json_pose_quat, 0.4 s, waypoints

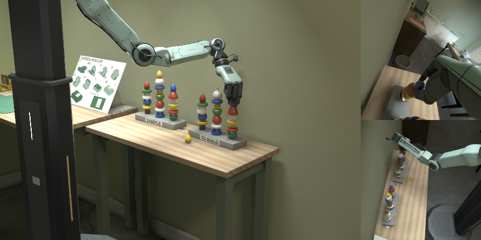R 544 -467 207, 1 0 -100, -46 -89 0, 12, tips 19 34 148, 21 76 150, 8 54 77, -13 51 67. Camera -1238 -1545 738, 76 59 -28, 61 -79 0
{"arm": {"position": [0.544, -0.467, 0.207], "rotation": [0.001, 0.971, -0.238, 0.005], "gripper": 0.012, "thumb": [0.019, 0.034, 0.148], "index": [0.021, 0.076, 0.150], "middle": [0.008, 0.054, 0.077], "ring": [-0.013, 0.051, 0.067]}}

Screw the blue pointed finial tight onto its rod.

{"arm": {"position": [0.546, -0.468, 0.208], "rotation": [0.001, 0.966, -0.258, 0.001], "gripper": 0.000, "thumb": [0.023, 0.053, 0.143], "index": [0.024, 0.059, 0.144], "middle": [0.008, 0.054, 0.076], "ring": [-0.013, 0.052, 0.067]}}
